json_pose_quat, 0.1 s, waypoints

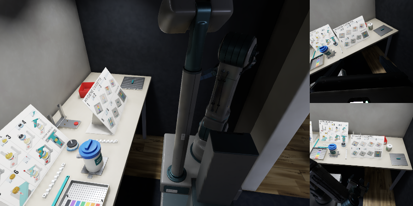R 366 28 395, 21 80 -56, 92 -36 -17, 110. Base. Camera -549 211 879, 79 7 -61, 10 -99 1
{"arm": {"position": [0.366, 0.028, 0.395], "rotation": [0.323, -0.752, -0.464, -0.339], "gripper": 0.110}, "base": [0.000, 0.000, 0.000]}

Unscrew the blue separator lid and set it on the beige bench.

{"arm": {"position": [0.366, 0.028, 0.396]}, "base": [0.020, 0.000, 0.050]}
